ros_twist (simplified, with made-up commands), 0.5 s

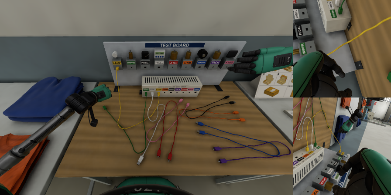R 485 -354 346, 82 27 -50, -35 93 -7, 12, tips 15 28 124, 16 66 126, 6 44 74, -10 40 66, -22 39 60. L 536 254 135, 65 47 -60, -55 83 5, 15, tips 15 -26 125, 15 -67 126, 6 -44 74, -10 -41 66, -22 -39 59. Base. Head 0 43. Camera 109 0 566, 69 0 -73, 0 -100 0

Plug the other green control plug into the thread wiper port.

right_twist: {linear: {x: 0.000, y: 0.000, z: 0.000}, angular: {x: 0.00, y: 0.00, z: 0.00}}
right_gripper: {position: 0.011}
right_thumb: {thumb_x: 0.000, thumb_y: 0.000, thumb_z: 0.000}
right_index: {index_x: 0.000, index_y: 0.000, index_z: 0.000}
right_middle: {middle_x: 0.000, middle_y: 0.000, middle_z: 0.000}
right_ring: {ring_x: 0.000, ring_y: 0.000, ring_z: 0.000}
right_little: {little_x: 0.000, little_y: 0.000, little_z: 0.000}
left_twist: {linear: {x: -0.013, y: 0.029, z: -0.124}, angular: {x: 0.00, y: 0.00, z: 0.24}}
left_gripper: {position: 0.015}
left_thumb: {thumb_x: 0.000, thumb_y: 0.000, thumb_z: 0.000}
left_index: {index_x: 0.000, index_y: 0.000, index_z: 0.000}
left_middle: {middle_x: 0.000, middle_y: 0.000, middle_z: 0.000}
left_ring: {ring_x: 0.000, ring_y: 0.000, ring_z: 0.000}
left_little: {little_x: 0.000, little_y: 0.000, little_z: 0.000}
cmd_vel: {linear: {x: 0.000, y: 0.000}, angular: {z: 0.000}}
head: {pan: 0.00, tilt: 0.00}
